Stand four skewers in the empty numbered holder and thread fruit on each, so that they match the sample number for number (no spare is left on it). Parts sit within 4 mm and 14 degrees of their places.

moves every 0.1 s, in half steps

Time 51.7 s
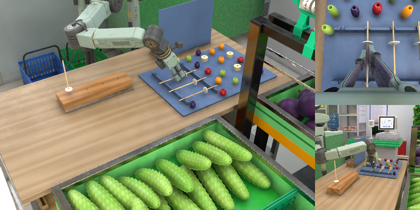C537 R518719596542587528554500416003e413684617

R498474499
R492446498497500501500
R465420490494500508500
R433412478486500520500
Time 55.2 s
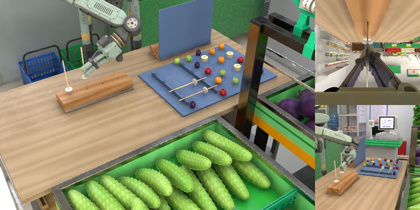C537 R428695569427550453554500416003e395638637

R500512500
R501510498
R500512500
R500512500
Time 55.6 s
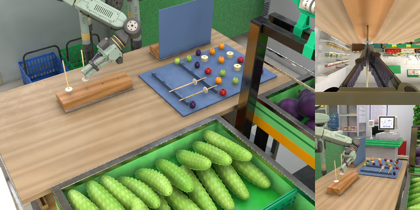C537 R428698569427550453554500416003e395639636

R500512500
R500512500
R500512500
R500512500
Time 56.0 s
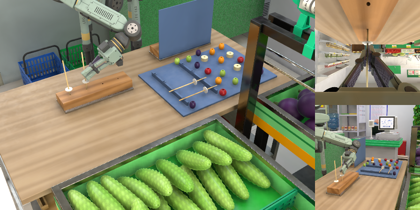C537 R428700569427550453554500416003e395641635

R500512500
R500512500
R500512500
R500508500
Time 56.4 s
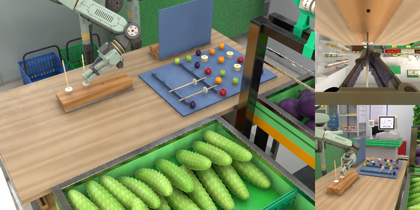C537 R428703569427550453554500416003e395642635

R500504500
hold
hold
R500500500500500500514
hold
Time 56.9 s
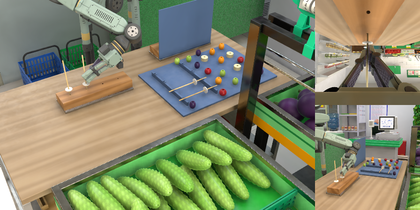C537 R428703569427550453554500416006e395642634

hold
hold
hold
hold
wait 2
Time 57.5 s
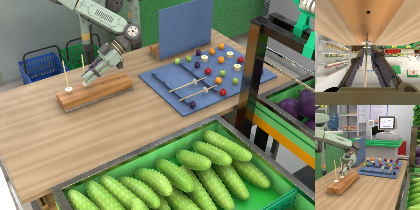C537 R428703569427550453554500416020e395642634

R518488513
R543474526501500498500
R582466538506500492500
R608470539513500482500e548502476
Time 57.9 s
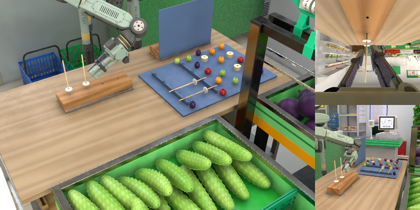C537 R437699574428552453555500416020e400640633

R621486529523500464500e540522470
R616506516533500451500
R610518509538500445500
R609522506537500442500
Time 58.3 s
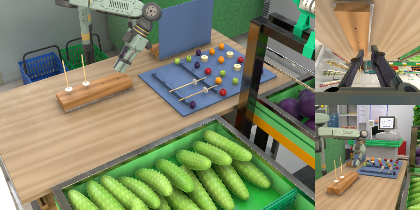C537 R461698578450580468555501416020e407646627

R610522504538502441500e517544477
R610520504539500439500e518538480
R612518505539500439500e517550477
R610518504538500441500
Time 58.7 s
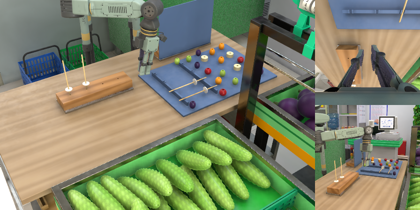C537 R485702580489599493554501416020e411655622

R610520504538500441500
R612520505539500439500
R618518506534500445500
R624518504530500454500
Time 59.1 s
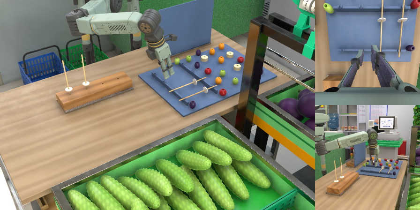C537 R508705581529594520555501416020e418672617

R611518503518500471500
R581514502507502485500
R547508502
R524506500
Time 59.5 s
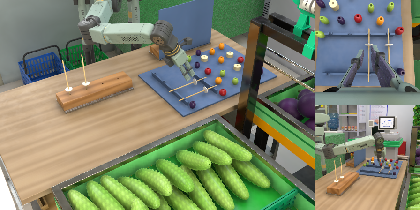C537 R526708581542587528555501416020e429677615

hold
hold
hold
hold
hold
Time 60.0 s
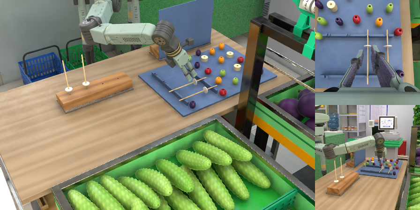C537 R528708581542587527554500416020e430678615

R500518500
R498536499
R498542499
R500538500
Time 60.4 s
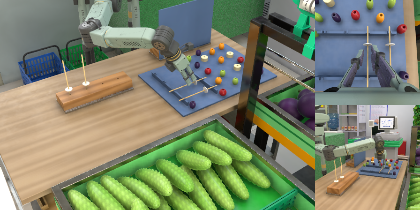C537 R527714581542587527554500416020e429681615

R500528500
R500518500500500500480
R500512500
R500508500
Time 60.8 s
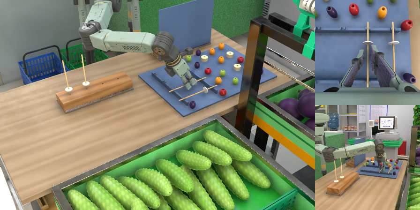C537 R527719581542587527554500416013e428683615

R500504500
hold
hold
hold
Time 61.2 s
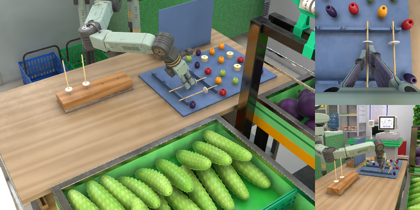C537 R527719581542586527554500416003e428683615

R500474500
R493444501499498502500
R462418500492494512500
R428412498483490523500
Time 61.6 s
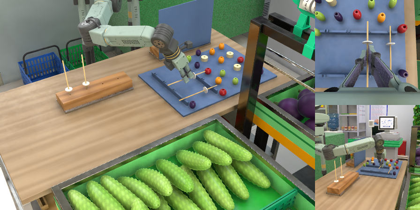C537 R524709581539588526556500417003e428677615

R407430497472486538500
R398460497465480548500
R396476496459478551500
R397478494456478552500
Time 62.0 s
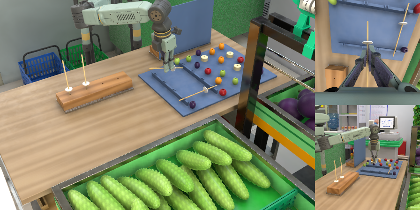C537 R506699581512599509565499424003e421660618

R397476494453478549500
R395476494451478548500
R397476494450478545500
R395476494447478544500
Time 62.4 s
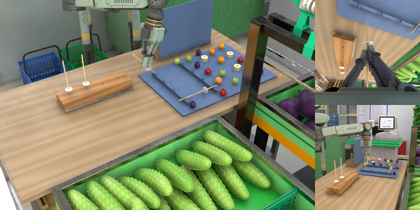C537 R482694580476592469578499437003e411646626

R397476494446478541500e433452551
R394476495445478538500e424482545
R385478496447480535500e410494551
R383484497454484527500e399516553
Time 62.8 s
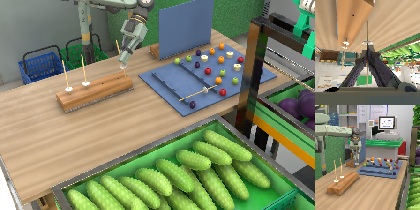C537 R462689579463567436586500449003e394640637

R402502499471490515500e413528546
R430522499488496508500e437528532
R463526499
R489516499
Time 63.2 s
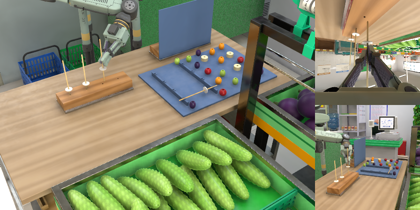C537 R443691579461550423589500455003e380645644

R498508499
hold
hold
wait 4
R499500502
